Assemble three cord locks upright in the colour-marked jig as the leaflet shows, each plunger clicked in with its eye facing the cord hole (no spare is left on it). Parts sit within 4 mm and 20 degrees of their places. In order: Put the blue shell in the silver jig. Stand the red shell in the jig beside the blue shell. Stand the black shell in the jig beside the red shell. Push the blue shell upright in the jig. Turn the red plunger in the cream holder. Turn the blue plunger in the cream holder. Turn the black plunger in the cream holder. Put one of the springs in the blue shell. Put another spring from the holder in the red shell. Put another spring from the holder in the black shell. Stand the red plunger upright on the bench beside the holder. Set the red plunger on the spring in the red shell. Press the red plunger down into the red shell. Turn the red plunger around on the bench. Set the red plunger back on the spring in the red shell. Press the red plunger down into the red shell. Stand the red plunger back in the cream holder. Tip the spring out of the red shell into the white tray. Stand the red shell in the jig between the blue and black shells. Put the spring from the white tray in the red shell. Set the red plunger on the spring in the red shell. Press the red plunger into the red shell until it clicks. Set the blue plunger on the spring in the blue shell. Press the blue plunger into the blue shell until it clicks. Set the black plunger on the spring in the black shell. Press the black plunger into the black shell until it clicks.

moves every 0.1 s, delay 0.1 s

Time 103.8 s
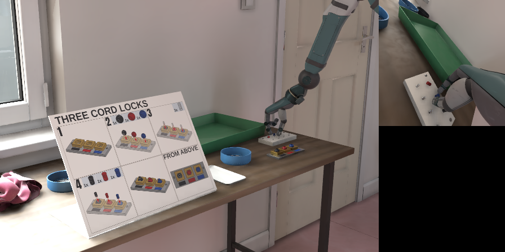C515 R579632711500600500410500543005t516533624i515561625m507544576e640500686

Rt501505500i501495500m500500501
Rt500507499i501493499
Rt499506499i501494499m500500501
hold
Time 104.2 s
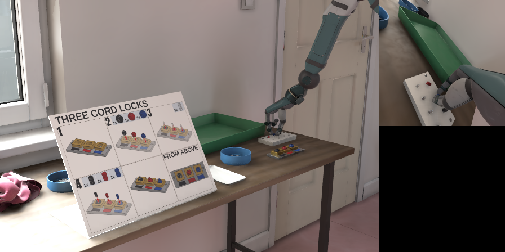C515 R579632711500600500410500543000t516537624i516557625m507544576e640500686

hold
Rm500500501
hold
hold
Rt499504499
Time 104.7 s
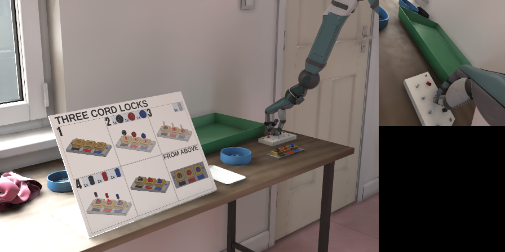C515 R579632711500600500410500543000t515537624i516556626m507544578e640500686

hold
hold
Rt500503499
Rt501500500i500500499
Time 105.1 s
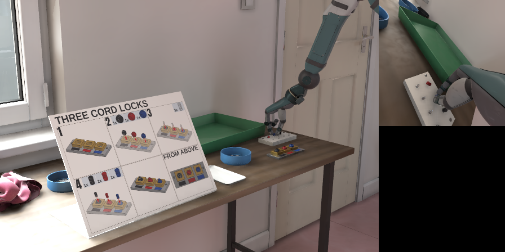C515 R579632711500600500410500543000t515537624i516557626m507544578e640500686

Rt500496500i500504500
Rt500496500
hold
Ri500502500
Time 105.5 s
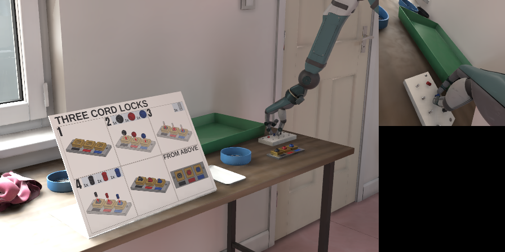C515 R579632711500600500410500543004t515533624i516560626m507544578e640500686

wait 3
Ri499500500m500500497
hold
Rt500505500i500496500m499499497
Ri500495500
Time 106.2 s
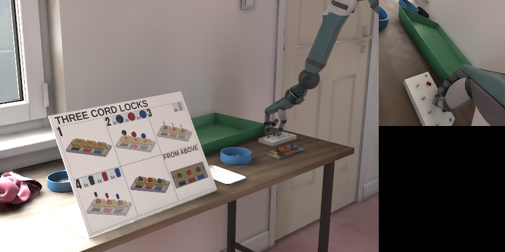C515 R579632711500600500410500543005t515533624i515561625m507544575e640500686

Ri501495500
Rt501505500i501495500
Rt501502499i501497499m500500499
Rm500500498
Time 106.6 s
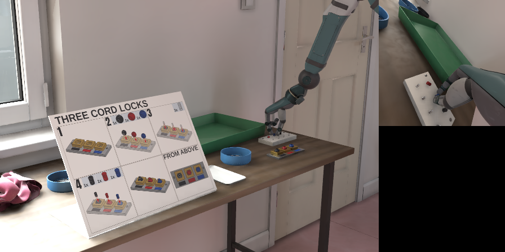C515 R579632711500600500410500543000t515537625i516557626m506543574e640500686

Rm500500497
Rt500503499
hold
hold
